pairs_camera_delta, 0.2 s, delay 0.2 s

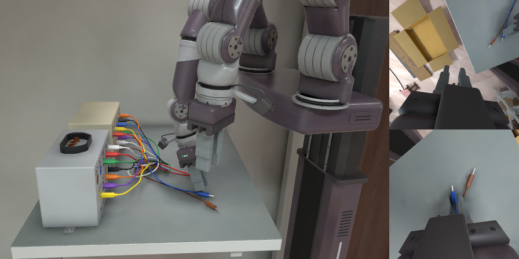R 17 155 994, 26 93 24, -31 32 -90, 19. L 25 61 677, -8 92 37, 52 -28 81, 25. Base. Camera 524, 4 -94 -34

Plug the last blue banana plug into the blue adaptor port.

R: position x=+0 y=+17 z=+7 grip=-1 | L: position x=+0 y=+0 z=+0 rotation rx=+0.0 ry=+0.0 rz=-0.1
